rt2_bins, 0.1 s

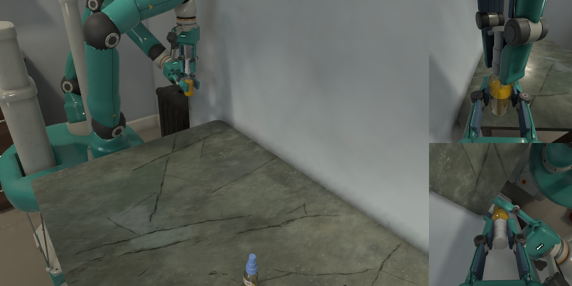R 329 -270 219, 0 0 -100, -56 83 0, 21. L 328 -282 162, 0 -98 -21, -100 0 1, 31. Camera -212 -1211 595, 48 70 -52, 82 -57 0

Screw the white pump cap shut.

0 128 128 128 128 128 123 222 128 128 128 128 128 128 198
